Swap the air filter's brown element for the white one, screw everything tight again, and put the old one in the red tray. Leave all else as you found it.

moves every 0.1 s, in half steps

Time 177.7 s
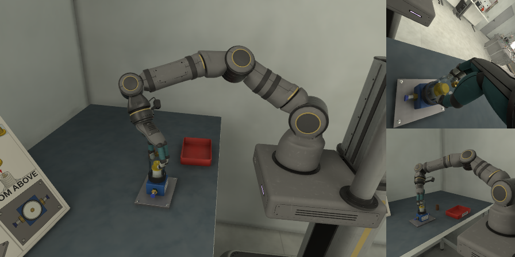C528 R482605394500600500560501420038t513514605i518564605m503564605e536544435

R501498498498624499500t501520496i500487498m500493499
R498498499498638499500t501519496i500489498m500494499
R498498499498642499500t501521496i500488498
R498498499498644499500t502524494i499487497m500494498
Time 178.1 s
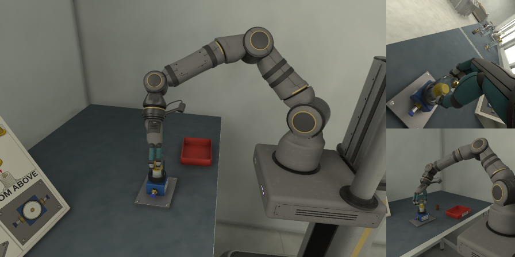C528 R482605394500600500492500400039t513512605i518563605m503564605e548531440

R499498502499644502500t502527493i499486497m500493498
R499500502499642502500t503529492i499485497m500493498
R498500503500630500500
R498500503500616500500t503528493
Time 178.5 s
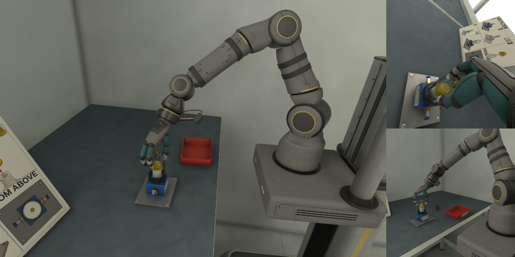C528 R482605394501600500426501432038t512514604i518564605m503565605e562519432

R498500503502604501500
R499500502501592503500
R499498502501582503500
R497498501499576502500e521494429
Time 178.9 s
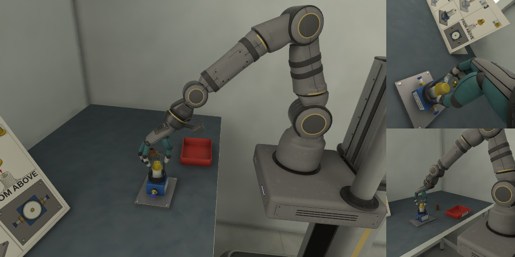C528 R482605394501600500403501476038t512514604i519565605m503565605e569514418

R497498501499574502500t504526493i499483496m500490498
R498500503502584501500
R498498503502594501500
R495498504504608500500
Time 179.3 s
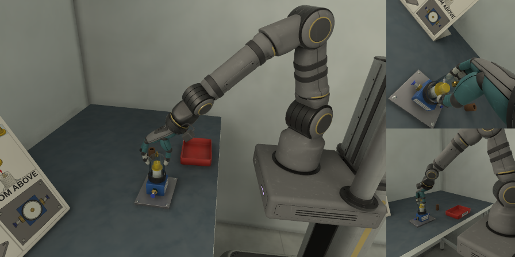C528 R482605394501600498402502521038t513515604i519565605m503565605e571514409

R495498504506622501500
R497498505506634501500
R498498503506640501500
R498498503504642500500
